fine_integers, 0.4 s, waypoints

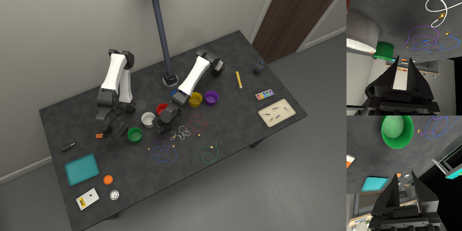R 255 -387 952, 48 -11 -87, 64 72 27, 36. L 297 -203 877, 10 -69 -71, 99 15 0, 26. Camera 704 -323 2033, -37 18 -91, 44 90 0
25457,-38674,95235,10104,24243,1200,3600,29714,-20290,87679,16108,18761,-6650,2573

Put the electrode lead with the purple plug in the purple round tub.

26234,-40698,95940,7078,24025,-912,2800,30649,-23014,86948,16508,18600,-6767,2573
